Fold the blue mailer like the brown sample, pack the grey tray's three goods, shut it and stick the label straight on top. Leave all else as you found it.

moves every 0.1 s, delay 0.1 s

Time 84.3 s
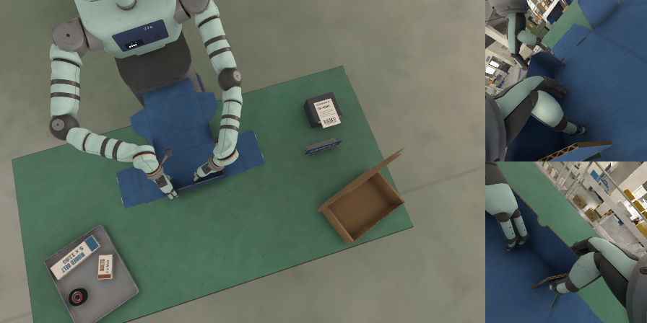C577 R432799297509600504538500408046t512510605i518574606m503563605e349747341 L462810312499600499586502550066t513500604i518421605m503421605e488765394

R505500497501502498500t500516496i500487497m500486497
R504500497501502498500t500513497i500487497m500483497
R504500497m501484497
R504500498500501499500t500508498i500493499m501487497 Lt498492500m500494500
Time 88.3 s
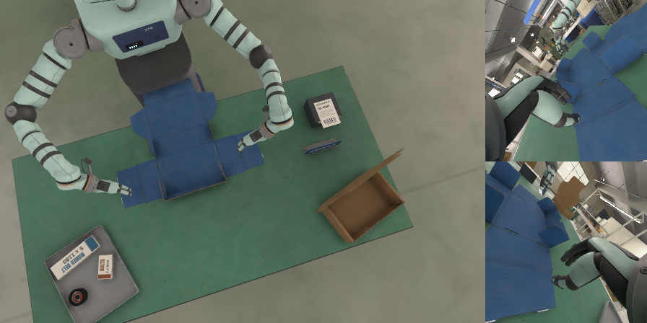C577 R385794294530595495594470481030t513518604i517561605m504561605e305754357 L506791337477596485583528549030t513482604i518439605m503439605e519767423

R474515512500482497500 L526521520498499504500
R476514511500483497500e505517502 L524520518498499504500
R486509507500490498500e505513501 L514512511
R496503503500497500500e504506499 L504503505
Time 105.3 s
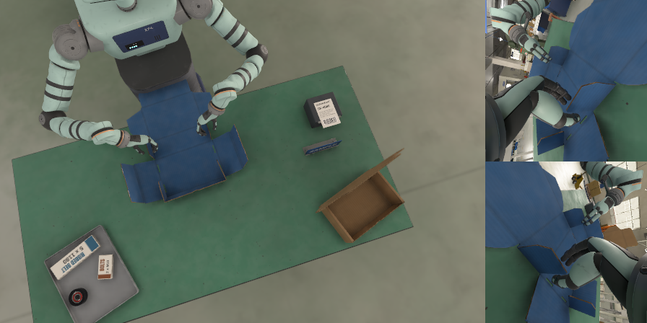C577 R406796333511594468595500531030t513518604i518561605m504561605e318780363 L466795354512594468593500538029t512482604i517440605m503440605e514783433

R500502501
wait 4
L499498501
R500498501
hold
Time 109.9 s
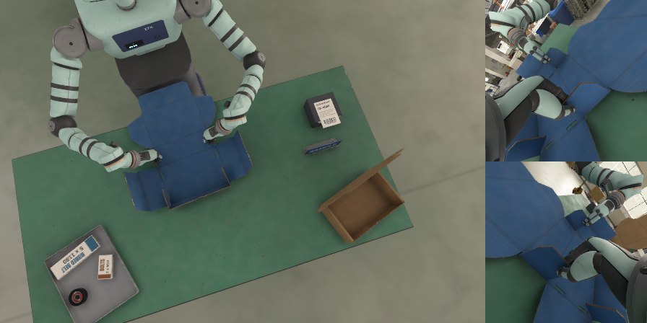C577 R413797323499600505593500536000t513533604i518542606m504543605e336768349 L470797345498600505593500536000t513466604i517456605m504456604e511771414

R503504493510499504500 L502504492510501504500
hold
hold
hold
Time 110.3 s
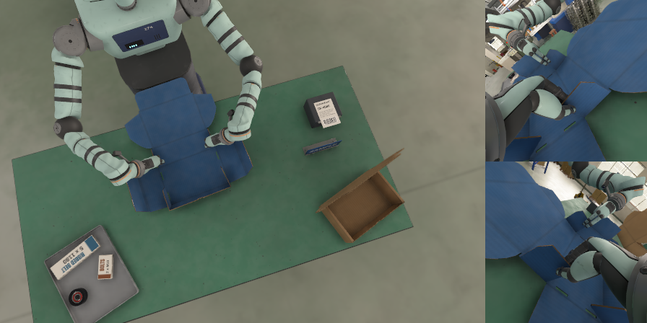C577 R415797321494598516593499537000t513533604i518542606m504543605e341766347 L470797342493598516594501535000t513466604i517456605m504456604e509768410

R499505492 L501504493
R501506485 L502505486
R503508483502499501500 L503507483502500500500
R506511484502498502500 L504510483503501500500
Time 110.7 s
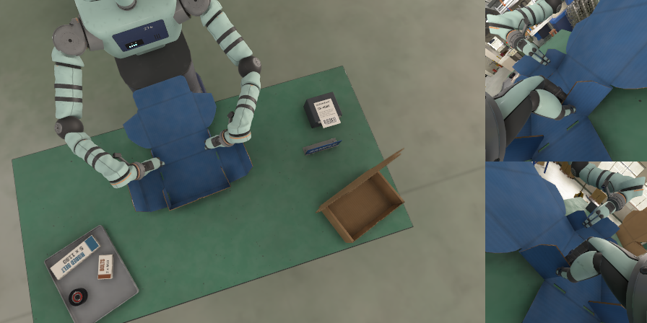C577 R415797317494598517593499537000t513533604i518542606m504543605e345764346 L471797338493598517594501535000t513465604i517455605m504455605e505766406

R507514486502498502500 L504512484503502500500
R506515489502498502500 L503512487502503500500
R502512494 L501509493t501482492i500512495m500508495
hold
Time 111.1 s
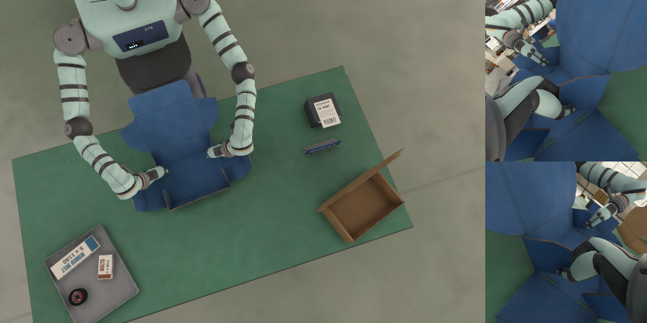C577 R419801311491597521592500540000t513533604i518542606m504544606e355762345 L472801332492597521595501532000t513465604i517455605m504454606e499763399

R498505502t503519492i498485493m500491495
hold
hold
hold
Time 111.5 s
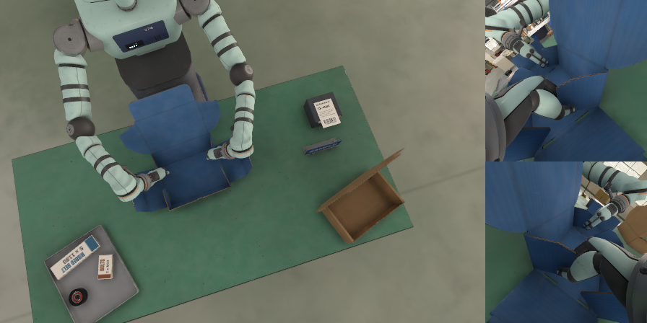C577 R419801311491597521592500540000t513533604i518542606m504544606e355762345 L472801332493597521595500532000t513465604i517455605m504454606e499763399

hold
R497505503 L499502502 B501500500
R496505505 L499502504 B503500500
R496506506 L498503506 B505500500
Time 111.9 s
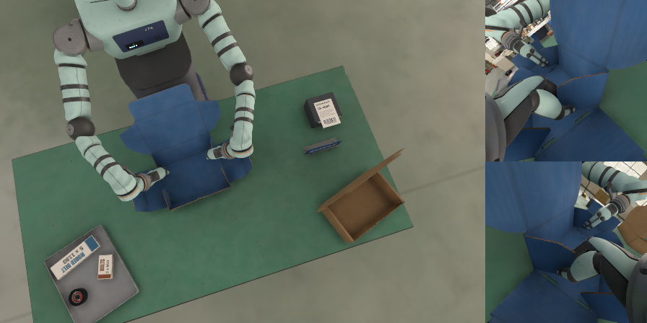C577 R419800312491598520592500540000t513533604i518542606m504544606e354762344 L472801332493597521595500532000t513465604i517455605m504454606e500763399

R495506508 L497503508 B508500500
R494506510 L497503511m500510494 B510500500
R493506512500499500500 L496503512 B512500500
R493506514 L495503513 B513500500
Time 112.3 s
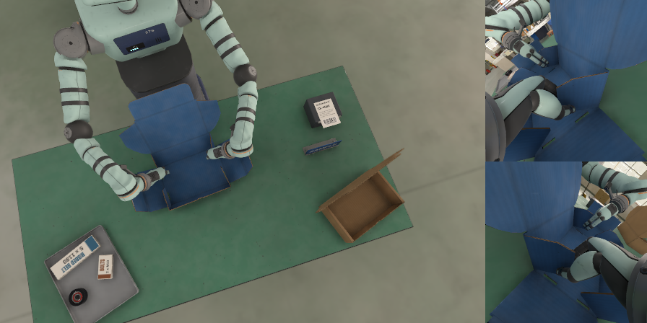C577 R419801311491598520591500540000t513533604i518542606m504544606e351764341 L472801332493598521595500532000t512465604i517455605m502454606e504766399

R493506515 L495503515 B514500500
R492506516 L495503516 B515500500
R491505516 L494503516 B515500500
R492506515 L494503515 B515500501
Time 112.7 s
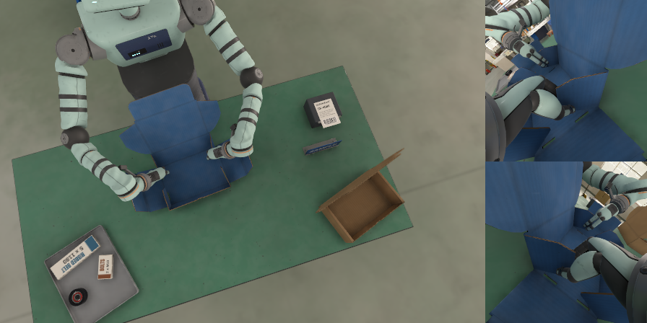C577 R419801311491598520591500541000t513533604i518542606m504544606e347767336 L472801332493598521595500532000t512465604i517456605m502454606e510769398

R492506515t504519492i498486493m501490494 L494502514 B514500501
R493505514 L495502514 B513500500
R494505512 L496502513 B511500500
R494505511 L496502510 B509500500
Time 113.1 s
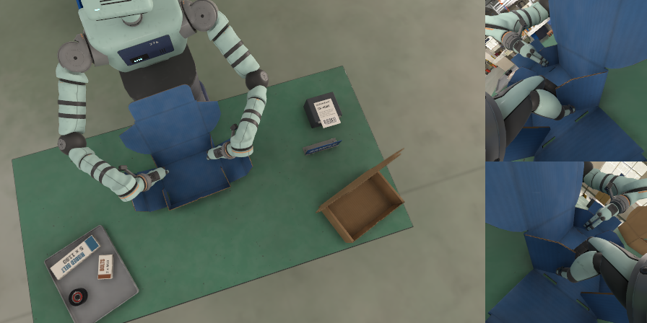C577 R419801311491597520591500541000t514533604i517542605m507544606e344768332 L472801332493598521595500532000t512465604i517456605m502454606e515771397

R495505509 L497502508 B507500500
R496505506i499486494m497490494 L498502507 B505500500
R497505504
hold
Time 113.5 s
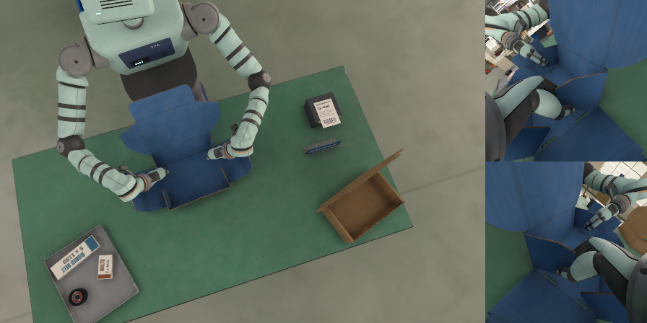C577 R419801311491597521591500541000t513533604i518542605m502544606e343769331 L472802332493597521595500532000t512465604i517456605m502454606e517772396

Rm502491495
hold
hold
R501504498500500500500 L500503498501501500500
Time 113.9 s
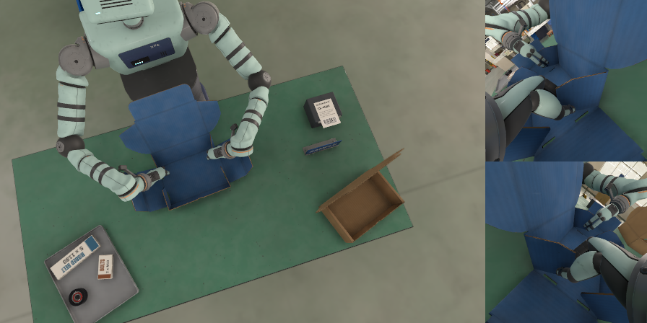C577 R419801312491597521591500541000t513533604i518542605m502544606e343769331 L472801332493597521595500532000t512465604i517456605m502454606e517772396

R502508496501499501500 L500507496
R502512495 L501510496500501500500
R503514495500499500500 L501511496500501500500
R503515496500498500500 L500512496501502500500
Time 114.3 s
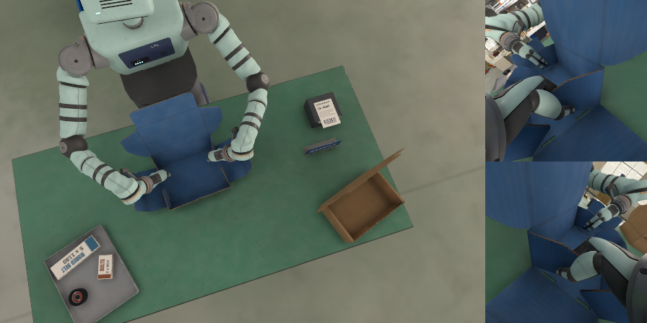C577 R420803310490597522591500542000t513533604i518542605m502544606e346769331 L473804330492597523595500531000t512465604i517456605m502454606e515772395

R502514498501498501500t503520492i499487494m503490494 L500511497t502483492i500511495m502511493
R500510500
L499502501
L500500501t502482492i498508497
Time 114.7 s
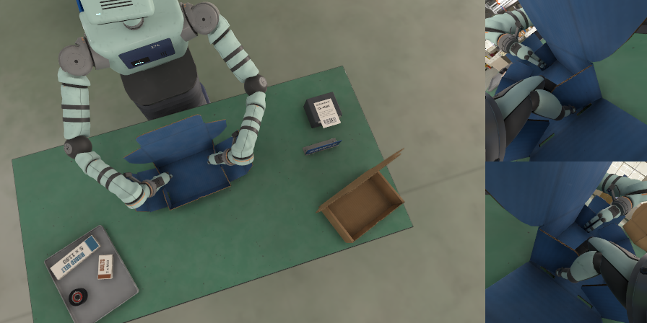C577 R421806308489596524590500544000t513531605i515541605m506542605e350770330 L473807329492597525596500529000t513466604i520457604m503454605e513772393

Rt503521491m498494496
Lt501486494i498506497m501508495
L500499500t500495499i500502499m500503499
R499503501 L500497500t500501500i501500500m500499500
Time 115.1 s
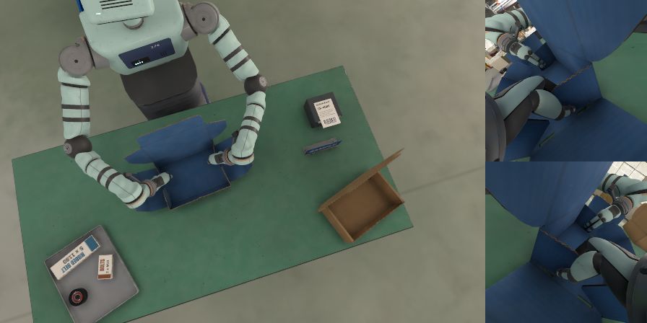C577 R421806308489597524590500544000t512532604i514541605m504543605e350770330 L473807329493597524596500529000t513466604i519456604m504454605e513772393

L500496501t500501500i501499500
L500494501500500500500t500501500i501498500m500498500
L500488501t500502500i501498500m500497500
L500478501t500505500i500494500m500494500
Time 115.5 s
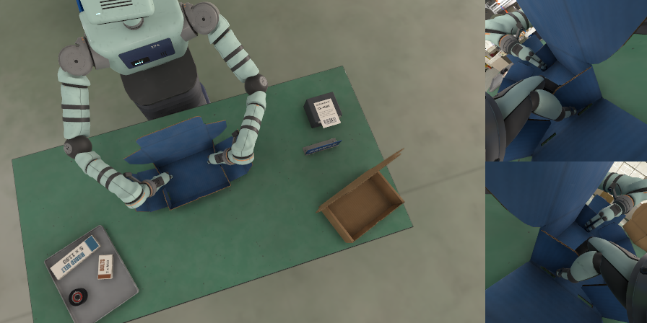C577 R421807308489597524590500544000t512532604i514541605m504543605e350770330 L473806329493597524596500529003t513469604i520454605m503452606e513772393

L499464501t500511500i499488501m500489500
L500454499t500516500i500484501m500486500
L501457490497497498500t500515500i498484500m500486500
Rt503521491m500492495 L503467479494494497500
